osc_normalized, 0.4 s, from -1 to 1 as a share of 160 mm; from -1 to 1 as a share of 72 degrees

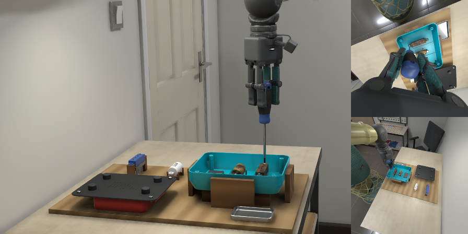R 537 -3 1095, 0 0 -100, 64 77 0, 31. Base. Camera 394 1362 1339, 25 -95 -20, -97 -25 -4

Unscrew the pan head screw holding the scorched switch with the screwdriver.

[0.000, 0.005, 0.002, -0.002, -0.003, 0.707, 1.00, 0.000, 0.000, 0.000]
